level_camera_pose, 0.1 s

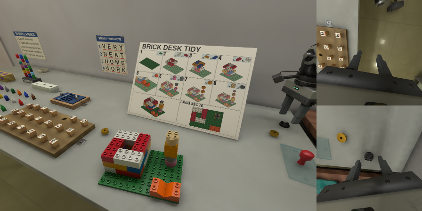R 474 291 431, 0 100 0, 6 0 100, 50. L -379 213 210, 0 100 0, -50 0 -87, 44. Base. Head 0 30. Camera 335, 0 50 87, 100 0 0
R618573358500600500506500600050 L405553302500600500450500413044 B500500500 E500500

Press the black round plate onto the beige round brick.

E499500
